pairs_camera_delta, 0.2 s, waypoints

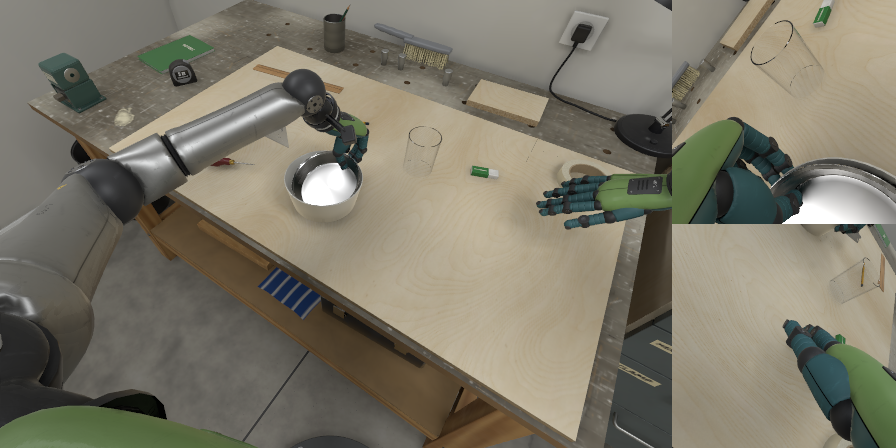R 484 9 637, 19 53 83, -87 -30 39, 28, tips 55 104 74, 27 143 97, 5 151 105, -17 145 98, -40 122 85. L 25 -136 761, -7 60 80, -80 45 -41, 6, tips 17 -36 123, 22 -59 125, 4 -56 125, -12 -51 121, -28 -55 109. Camera 1444, 0 -61 -79

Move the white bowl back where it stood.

R: position x=+0 y=+0 z=+0 grip=+1 thumb thumb_x=+0 thumb_y=+0 thumb_z=+0 index index_x=+0 index_y=+0 index_z=+0 middle middle_x=+0 middle_y=+3 middle_z=-5 ring ring_x=+0 ring_y=+0 ring_z=+0 little little_x=+0 little_y=+0 little_z=+0 | L: position x=-1 y=+4 z=+4 rotation rx=-0.1 ry=-0.2 rz=+0.1 grip=+21 thumb thumb_x=-2 thumb_y=+13 thumb_z=+1 index index_x=-1 index_y=-9 index_z=+0 middle middle_x=+0 middle_y=-11 middle_z=+0 ring ring_x=+0 ring_y=-14 ring_z=+0 little little_x=+0 little_y=-11 little_z=+0
